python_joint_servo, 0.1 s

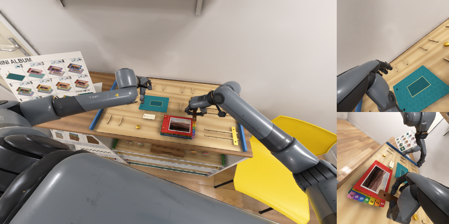R joints 39 35 -50 103 71 -66 -33, 504 9 84, 1 -1 -100, 1 100 -1, 6, tips 17 29 108, 25 59 109, 6 45 64, -14 42 56. L joints 13 73 -39 122 27 -59 71, 537 300 114, 2 -2 -100, -98 -18 -2, 96, tips 17 21 117, 30 -114 119, 6 -115 121, -19 -114 117. Torso joints 762. Base. Head 19 56. Camera 117 23 645, 53 18 -83, 32 -95 0
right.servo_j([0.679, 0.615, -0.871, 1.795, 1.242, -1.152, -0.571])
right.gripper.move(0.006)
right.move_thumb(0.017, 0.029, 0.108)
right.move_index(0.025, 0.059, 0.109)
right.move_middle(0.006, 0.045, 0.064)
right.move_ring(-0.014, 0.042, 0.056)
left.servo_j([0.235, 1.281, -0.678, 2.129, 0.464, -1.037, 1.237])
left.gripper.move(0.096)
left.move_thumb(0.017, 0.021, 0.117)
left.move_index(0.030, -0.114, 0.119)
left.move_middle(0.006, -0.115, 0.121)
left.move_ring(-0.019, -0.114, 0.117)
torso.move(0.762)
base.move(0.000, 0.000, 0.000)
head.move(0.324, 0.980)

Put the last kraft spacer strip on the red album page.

right.servo_j([0.680, 0.542, -0.941, 1.841, 1.130, -1.140, -0.443])
right.gripper.move(0.000)
right.move_thumb(0.018, 0.037, 0.105)
right.move_index(0.024, 0.052, 0.105)
right.move_middle(0.006, 0.044, 0.064)
right.move_ring(-0.013, 0.042, 0.057)
left.servo_j([0.234, 1.283, -0.677, 2.126, 0.463, -1.034, 1.237])
left.move_middle(0.006, -0.114, 0.121)
left.move_ring(-0.019, -0.115, 0.117)
head.move(0.327, 0.979)
